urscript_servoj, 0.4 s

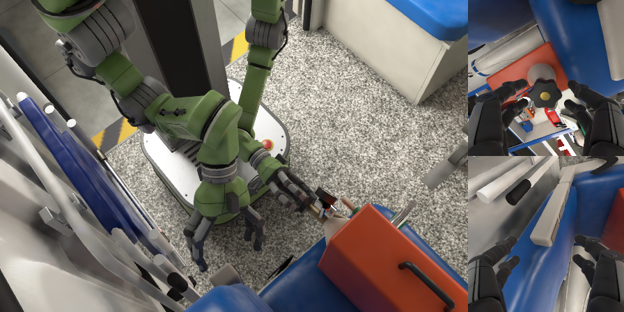R joints -10 -33 84 87 100 134 41, 497 -252 900, 51 -41 -76, 24 91 -33, 93, tips 18 -54 147, 18 54 147, -18 54 147, -18 -54 147. L joints -61 -10 9 58 -83 -80 121, 450 -1 577, 100 5 1, -1 47 -88, 65, tips 18 42 147, 18 -38 147, -18 -38 147, -18 40 147. Torso joints 520. Camera 700 -303 1740, -37 19 -91, 62 78 -9
servoj([-0.1679, -0.5792, 1.4654, 1.5246, 1.7432, 2.3377, 0.7144]) # right
rq_move(68) # right
set_thumb([0.018, -0.054, 0.147]) # right
set_index([0.018, 0.054, 0.147]) # right
set_middle([-0.018, 0.054, 0.147]) # right
set_ring([-0.018, -0.054, 0.147]) # right
servoj([-1.0566, -0.1717, 0.1550, 1.0128, -1.4474, -1.4044, 2.1106]) # left
rq_move(124) # left
set_thumb([0.018, 0.042, 0.147]) # left
set_index([0.018, -0.038, 0.147]) # left
set_middle([-0.018, -0.038, 0.147]) # left
set_ring([-0.018, 0.040, 0.147]) # left
set_torso([0.520])

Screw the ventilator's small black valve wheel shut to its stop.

servoj([-0.1678, -0.5792, 1.4645, 1.5251, 1.7438, 2.3370, 0.7150]) # right
set_thumb([0.018, -0.055, 0.147]) # right
servoj([-1.0415, -0.1669, 0.1560, 1.0099, -1.4595, -1.3840, 2.1007]) # left
rq_move(153) # left
set_thumb([0.018, 0.034, 0.147]) # left
set_index([0.018, -0.031, 0.147]) # left
set_middle([-0.018, -0.031, 0.147]) # left
set_ring([-0.018, 0.032, 0.147]) # left
